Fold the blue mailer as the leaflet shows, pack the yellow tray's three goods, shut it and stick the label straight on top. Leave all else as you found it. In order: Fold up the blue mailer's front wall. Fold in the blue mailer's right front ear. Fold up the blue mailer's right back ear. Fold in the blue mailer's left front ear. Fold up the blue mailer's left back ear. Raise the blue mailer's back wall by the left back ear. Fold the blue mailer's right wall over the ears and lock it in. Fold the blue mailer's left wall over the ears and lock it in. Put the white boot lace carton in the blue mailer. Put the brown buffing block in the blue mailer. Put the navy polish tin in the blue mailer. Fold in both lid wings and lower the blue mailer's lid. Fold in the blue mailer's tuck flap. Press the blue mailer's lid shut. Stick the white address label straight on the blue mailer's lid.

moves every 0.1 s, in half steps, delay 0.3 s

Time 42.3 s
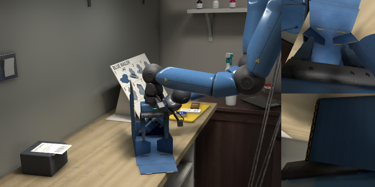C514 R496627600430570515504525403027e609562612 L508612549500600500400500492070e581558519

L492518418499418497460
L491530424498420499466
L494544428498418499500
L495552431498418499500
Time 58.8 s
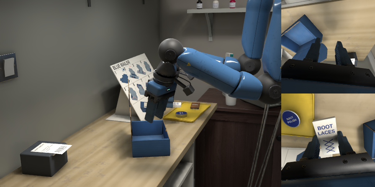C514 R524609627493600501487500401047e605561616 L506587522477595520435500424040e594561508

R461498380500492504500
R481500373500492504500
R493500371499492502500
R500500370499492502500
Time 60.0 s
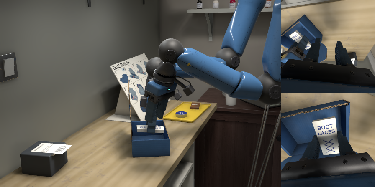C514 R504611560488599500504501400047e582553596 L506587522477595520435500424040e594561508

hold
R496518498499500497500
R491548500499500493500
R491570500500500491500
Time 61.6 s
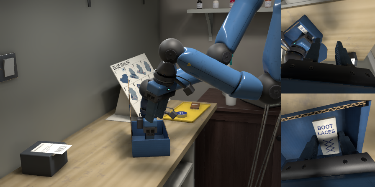C514 R503630560497600500504500400055e574548593 L506587522477595520435500424040e594561508

R500464500500498500500
R504426505500488500500
R508398518500476500500
R508418561500472500500
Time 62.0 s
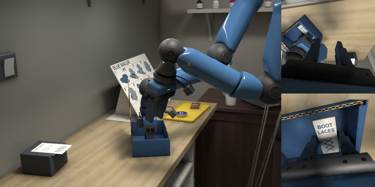C514 R503627560497600500504500400055e575549594 L506587522477595520435500424040e594561508

R507456604501472498500
R508484627501472498500
R507496634500472500500
R507500634500472500500
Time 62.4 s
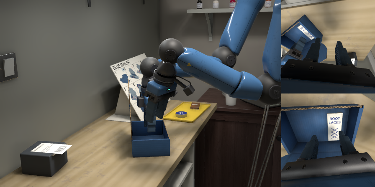C514 R504610572496600499523500403055e581554601 L506587522477595521435500424040e594561508

R509500633501472498505
R520502630503470499500
R535504624502470501500
R556506618502472501500
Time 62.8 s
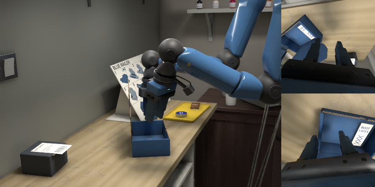C514 R507609605497600497546499411055e587557611 L506587522477595520435500424040e594561508

R571506612503472499500
R577508609501472498500
R578508607500472500500
R578508607502472501500
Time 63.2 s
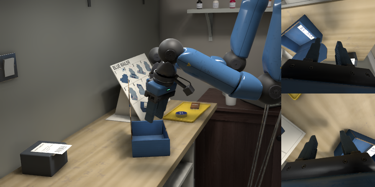C514 R518610627497600497562500422060e598560617 L506587522477595520435500424040e594561508

R578510607503472499500
R578510607501472498500
R578508607501472498500
R579508610503472499500
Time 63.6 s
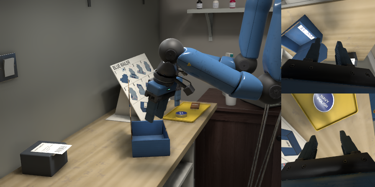C514 R535612650497600497578500437060e609562619 L506587522477595520435500424040e594561508

R579508610503472499500
R577508609503472499500
R575512605501472498500
R560528594501470498500
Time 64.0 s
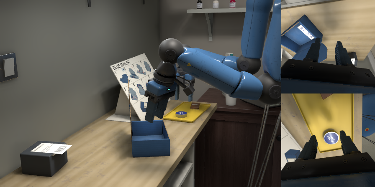C514 R555614677498600496590500457060e611562620 L506587522477595520435500424040e594561508

R539540578503472499500
R519530545503484499500
R506510515
hold
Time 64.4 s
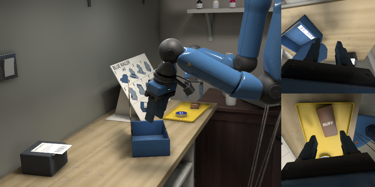C514 R567620695499600496597500476060e609561628 L506587522477595520435500424040e594561508

hold
R501500498500500500500
hold
R500516500
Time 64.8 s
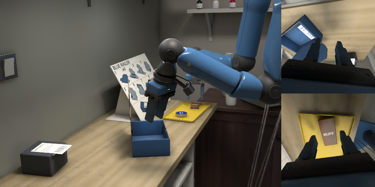C514 R567620695499600497597500477060e608561629 L506587522477595520435500424040e594561508

R502544501
R502550501500502500500
R500534500
R501518498
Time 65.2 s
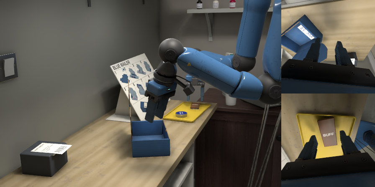C514 R567625695499600496597500477060e608561629 L506587522477595520435500424040e594561508

R501506498
hold
R500500500500500500479
hold
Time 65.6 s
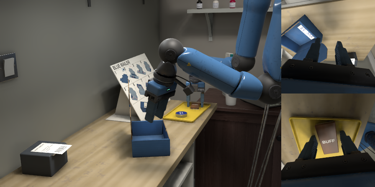C514 R567630695499600496597500476060e608561629 L506587522477595520435500424040e594561508

hold
hold
hold
hold
hold
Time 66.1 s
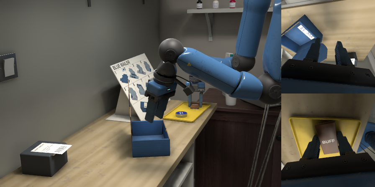C514 R567630695499600497597500476043e608561629 L506587522477595520435500424040e594561508

hold
R500476500
R500450496500502500500
R499424472500514500500
R492410443497526501500
R470430417496532503500
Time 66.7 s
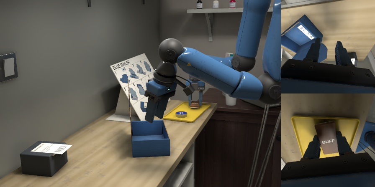C514 R567623694499600497597500474043e609561629 L506587522477595520435500424040e594561508

R447462405496534503500
R434486400497534501500
R428496399497534501500
R425498400498534504500
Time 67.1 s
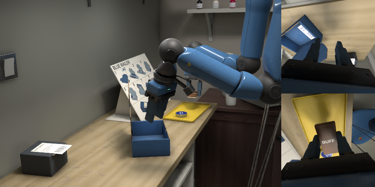C514 R559610676497600496588501452043e612562620 L506587522477595520435500424040e594561508

R425498400497534505500
R426498398496534503500
R427498396496534503500
R424498397498534504500
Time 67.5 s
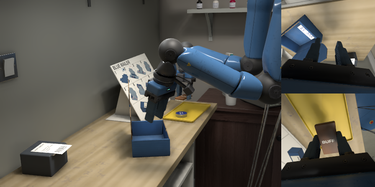C514 R544609657495600497574502433043e614562617 L506587522477595520435500424040e594561508

R423498399496534503500
R424498397496534503500
R424498397498534504500
R426498398498534504500
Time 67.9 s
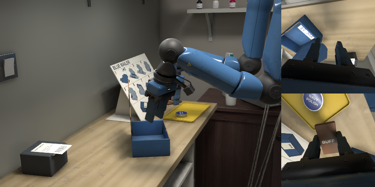C514 R526609633493600497552501415043e608562617 L506587522477595520435500424040e594561508

R430496395496534503500
R442498389495534504500
R459502384496534503500
R469512390496534503500
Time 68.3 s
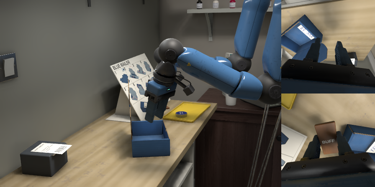C514 R510608610490600498529501404043e596560614 L506587522477595520435500424040e594561508

R477518405498532504500
R485512444499520502500
R494504481
hold
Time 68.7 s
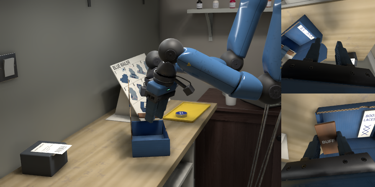C514 R504611590488599500507501400043e589558608 L506587522477595520435500424040e594561508

hold
hold
hold
R494532499500500496500
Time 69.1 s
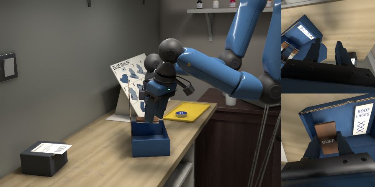C514 R503611588488599500504500400043e588557607 L506587522477595520435500424040e594561508

R489564499500500491500
R493576501501500489500
R496570503500500491500
R499548502498500495500
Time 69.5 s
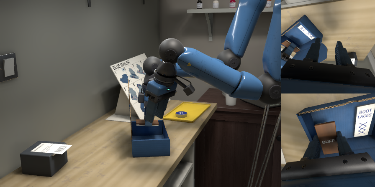C514 R502619588492600500504500400043e584556607 L506587522477595520435500424040e594561508

R500524500498500499510
R501508498500500500506
R503502499
hold
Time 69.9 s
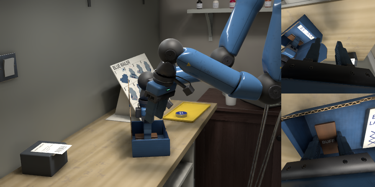C514 R501630588497600499504499400043e580554606 L506587522477595520435500424040e594561508

hold
hold
hold
hold
